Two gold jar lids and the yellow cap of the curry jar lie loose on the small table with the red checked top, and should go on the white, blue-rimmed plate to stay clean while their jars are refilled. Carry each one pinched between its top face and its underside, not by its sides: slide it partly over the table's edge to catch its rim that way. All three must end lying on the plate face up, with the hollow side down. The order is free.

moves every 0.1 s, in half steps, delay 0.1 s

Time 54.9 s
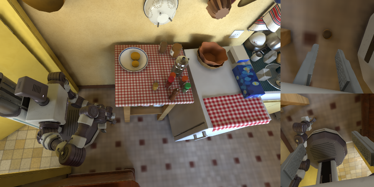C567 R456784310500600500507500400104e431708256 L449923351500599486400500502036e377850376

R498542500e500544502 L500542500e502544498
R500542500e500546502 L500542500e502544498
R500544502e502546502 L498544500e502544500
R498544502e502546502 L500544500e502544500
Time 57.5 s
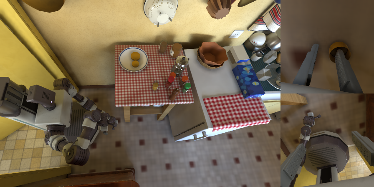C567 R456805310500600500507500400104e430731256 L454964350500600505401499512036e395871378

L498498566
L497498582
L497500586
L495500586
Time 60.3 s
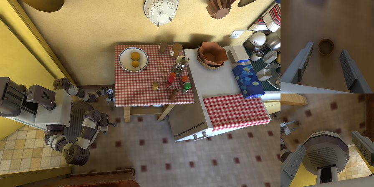C567 R456805310500600500507500400104e430731256 L447953397508576436401501489058e397870397

L498496502
L500498500498500500503
L500498500502500500503
hold
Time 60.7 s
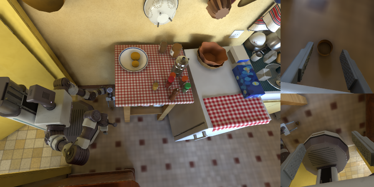C567 R456805310500600500507500400104e430731256 L447953397509571431401500487059e398870401

hold
hold
L504514492500500500495
L507528484500500500491
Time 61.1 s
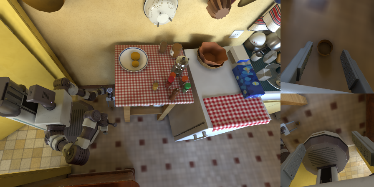C567 R456805310500600500507500400104e430731256 L447953398509572431401500487061e398870400

L507538478
L505536478500500500496
L503530482
L501522486
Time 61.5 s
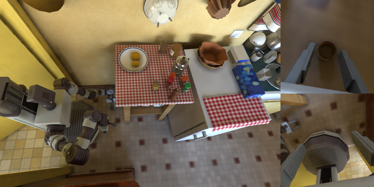C567 R456805310500600500507500400104e430731256 L448959394509572431401500488049e398869405

hold
hold
L502498500
L500500498500500500486
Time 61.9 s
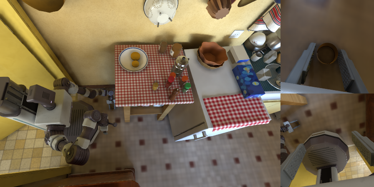C567 R456805310500600500507500400104e430731256 L448962392509572431401500487049e399868407

hold
hold
hold
hold
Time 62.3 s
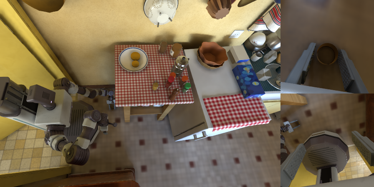C567 R456805310500600500507500400104e430731256 L448963392509572431401500488049e399868407

hold
hold
hold
L500498500502500500495
